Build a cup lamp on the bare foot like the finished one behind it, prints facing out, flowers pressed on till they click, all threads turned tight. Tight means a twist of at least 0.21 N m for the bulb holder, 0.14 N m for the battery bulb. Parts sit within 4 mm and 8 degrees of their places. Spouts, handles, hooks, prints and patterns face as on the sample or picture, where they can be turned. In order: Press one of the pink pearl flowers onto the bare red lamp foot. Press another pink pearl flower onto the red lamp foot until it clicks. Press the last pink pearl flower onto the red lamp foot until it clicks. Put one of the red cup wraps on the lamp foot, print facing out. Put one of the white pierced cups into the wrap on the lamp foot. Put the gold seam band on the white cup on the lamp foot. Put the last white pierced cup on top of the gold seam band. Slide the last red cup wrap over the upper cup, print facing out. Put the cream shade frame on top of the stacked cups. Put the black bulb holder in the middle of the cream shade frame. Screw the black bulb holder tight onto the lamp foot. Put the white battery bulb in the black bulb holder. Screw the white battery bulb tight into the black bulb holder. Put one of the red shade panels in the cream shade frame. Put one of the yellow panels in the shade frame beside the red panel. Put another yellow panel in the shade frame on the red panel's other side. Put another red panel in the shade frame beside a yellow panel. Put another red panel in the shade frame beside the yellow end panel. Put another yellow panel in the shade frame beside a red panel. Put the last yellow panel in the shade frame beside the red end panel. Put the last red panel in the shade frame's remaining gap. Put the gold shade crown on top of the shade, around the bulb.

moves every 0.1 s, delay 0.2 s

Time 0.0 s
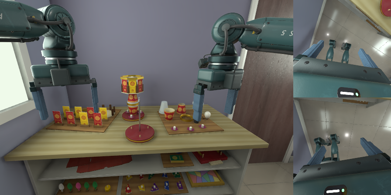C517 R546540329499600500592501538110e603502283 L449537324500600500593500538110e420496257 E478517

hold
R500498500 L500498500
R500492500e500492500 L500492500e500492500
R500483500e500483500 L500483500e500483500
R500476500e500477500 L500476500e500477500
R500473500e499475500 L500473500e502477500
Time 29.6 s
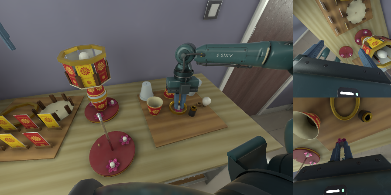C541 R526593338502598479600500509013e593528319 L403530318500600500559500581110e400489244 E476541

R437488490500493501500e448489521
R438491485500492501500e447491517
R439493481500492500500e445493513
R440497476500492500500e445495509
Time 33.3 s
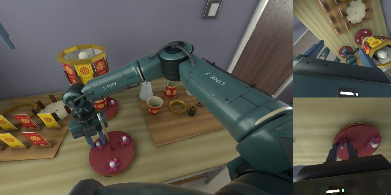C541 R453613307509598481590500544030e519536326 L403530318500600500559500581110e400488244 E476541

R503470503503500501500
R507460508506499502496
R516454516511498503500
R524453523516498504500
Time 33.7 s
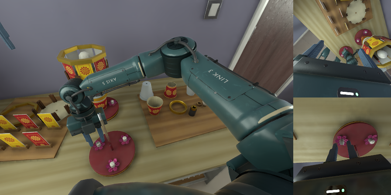C541 R454605307508598484590500544030e523529326 L403530318500600500559500581110e400488244 E476541

R531457529518497505500
R535462532518497505500e545465499
R540469536518497505500e551471498
R543476538519497505500e554480496
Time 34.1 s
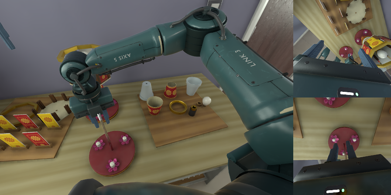C541 R466585319500600510588495547026e539514327 L403530318500600500559500581110e400488244 E476541

R545487540518497505500e556491495
R545496541518497505500
R544509540518497505500
R541519537518497505500
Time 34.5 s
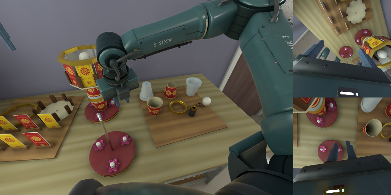C541 R482578334492594532587490549026e562510325 L402531318500600500559500581110e400489244 E476541

R533527529516498505500
R524530522513498504500
R513525512507499502500
R506519506
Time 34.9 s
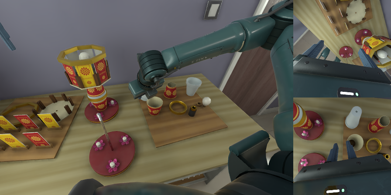C541 R498587348484583553586485549026e579519324 L402530318500600500559500581110e400489244 E476541

R501509502
hold
R500500500
hold
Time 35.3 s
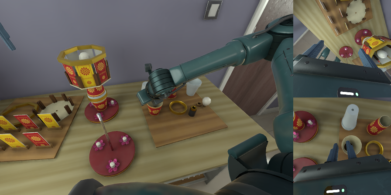C541 R500594350482581556586484549026e580522324 L403530318500600500559500581110e400489244 E476541

R500501500500500500496
R500506500
R501511500
R501516500
R500517500
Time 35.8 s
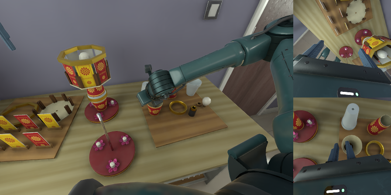C541 R500596350483581556586484549022e579523325 L403530318500600500559500581110e400489244 E476541

R500516500
R500512500
R500507500
hold
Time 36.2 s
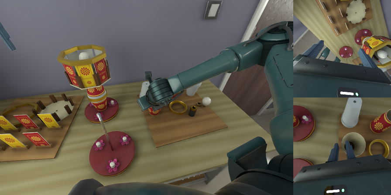C541 R500602350483581556586484549022e578527326 L403531318500600500559500581110e400489244 E476541

hold
R500500500500500500478
hold
hold
hold
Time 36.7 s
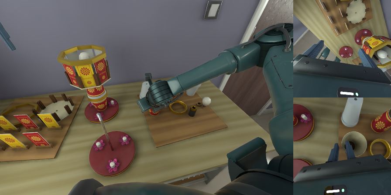C541 R500603350483581556586484549014e578527326 L403531318500600500559500581110e400489244 E476541

hold
hold
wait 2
R500492499e500492498
R498481498
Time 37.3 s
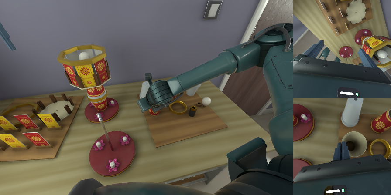C541 R500603350483581556586484549002e578527326 L403531318500600500559500581110e400489244 E476541

R492468491500499500500
R486459483
R481453476500499499500
R477450472500499499500
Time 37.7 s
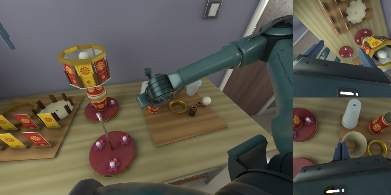C541 R498593348482581556585484550002e577519325 L403530318500600500559500581110e400488244 E476541

R474451469500499500500e476467496
R473452468500498500500e474466493
R472453466e471466491
R470456464499499500500e468469489
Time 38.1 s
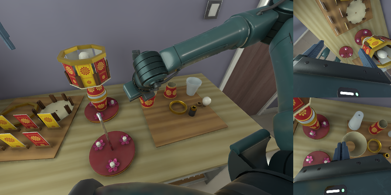C541 R489573336481581556584484551002e568506323 L403530318500600500559500581110e400488244 E476541

R469459462500499500500e465470487
R468462461500499500500e463472485
R466466459500498500500e460474482
R464470458
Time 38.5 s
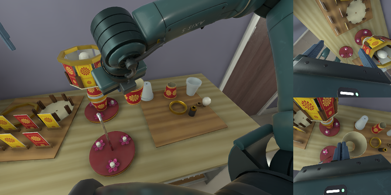C541 R477554320481581556583483553002e553494317 L403530318500600500559501581110e400488244 E476541

R467480461
R473490467500499501500
R482505478
R491520489
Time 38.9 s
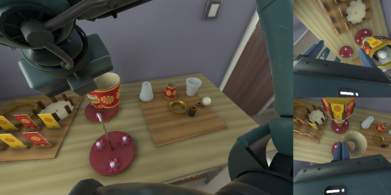C541 R463544303480581555583483554002e536486309 L403531318500600500559500581110e400489244 E476541

R497536497
R499545500e484512506
R500549501e483513506
R501551500e480516506
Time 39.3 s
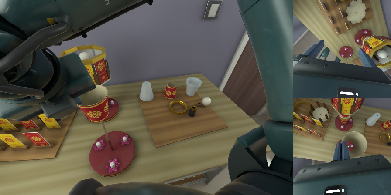C541 R459554299479581555582484554002e529489309 L403531318500600500559500581110e400488244 E476541

R500550500e479519506
R500551500
R500548500
R501545499
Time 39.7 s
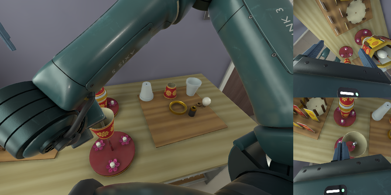C541 R459575299479581555582484554002e520497312 L402531318500600500559500581110e400489244 E476541

R500535500
R500524500
R500511500
hold
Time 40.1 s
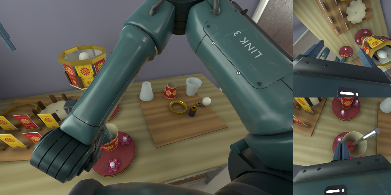C541 R459592299479581555582484554002e513505313 L403531318500600500559500581110e400489244 E476541

R500500500
hold
R500501500
R500507501
R500513501499499501500
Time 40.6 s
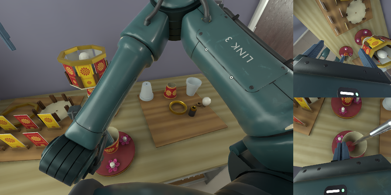C541 R459594299479581555582484554002e513506313 L403531318500600500559500581110e400489244 E476541

R500515501
R500512500499500501514
R500507500500500500500
hold
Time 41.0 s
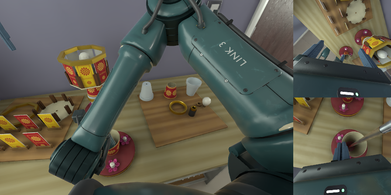C541 R459599299478581554582486555004e511509314 L403531318500600500559500581110e400489244 E476541

R500500500
hold
hold
R502493495
R504485490500501500500
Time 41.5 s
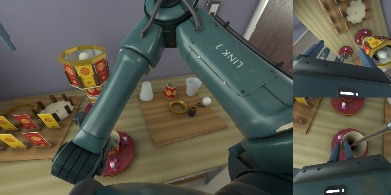C541 R459600299478581554582485555016e511510314 L403531318500600500559500581110e400489244 E476541

R508472486500503501500
R513463486500506501510
R525460494500512502500
R537463505500516502500
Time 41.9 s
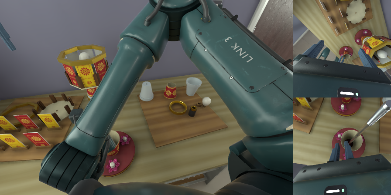C541 R463589294480581555585486552021e514503312 L403531318500600500559500581110e400489244 E476541

R547471519500519503500e545479506
R551480530500520503500e553485510
R551488538500520503500e558494512
R549494544500521502500e559500512
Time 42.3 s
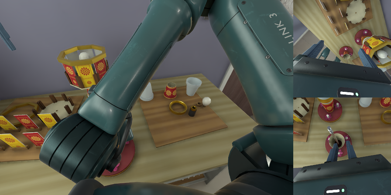C541 R480577301491580559595490529026e531495315 L403531318500600500559500581110e400489244 E476541

R547498547500521502500
R546500548501521502500
R547502545502520503500
R550503543502520503500
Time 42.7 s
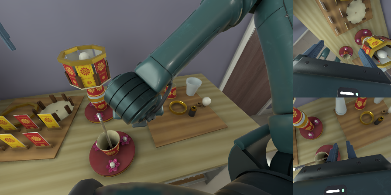C541 R500575320506580559600493499026e556497319 L403531318500600500559500581110e400489244 E476541

R554504539502520502500e554514493
R555505537502520502500e552518490
R554506536503520502500e552531492
R553507537503520502500e548536491
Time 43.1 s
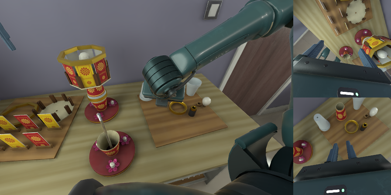C541 R522577336519580557596498471026e579504317 L403531318500600500559500581110e400489244 E476541

R553508540503521501500e541537490
R551508541503521501500
R548509543503520501500e523527491
R546510546503520501500e514521495
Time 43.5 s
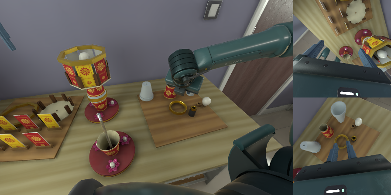C541 R543580352533579552583502444026e597518313 L403531318500600500559500581110e400489244 E476541

R543511548503520501500
R539511547503519501500e498512505
R535513545503517500500e494512508
R529514540503513500500
